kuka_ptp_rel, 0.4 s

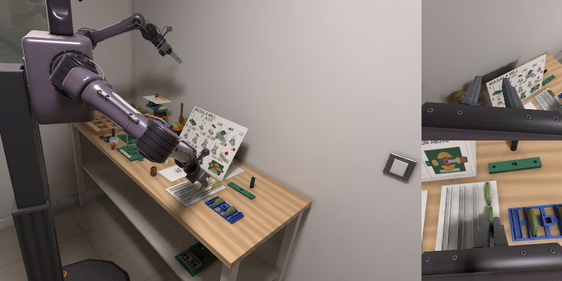R joints 56 51 -96 95 -16 -33 93, 554 -175 73, 60 16 -79, 26 -97 0, 6. L joints 109 76 -83 98 -63 3 98, 619 366 526, 75 -23 -62, -30 -96 0, 37. Torso joints 931. Base. Camera 49 -1041 721, 47 79 -40, 88 -47 10

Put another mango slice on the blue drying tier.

R: PTP_REL {A1 1.32, A2 7.04, A3 2.85, A4 -2.65, A5 -2.63, A6 9.45, A7 -2.70}
R: GRIP(7.8)
L: PTP_REL {A1 -0.01, A2 -0.05, A3 -0.01, A4 -0.06, A5 0.01, A6 0.00, A7 -0.02}
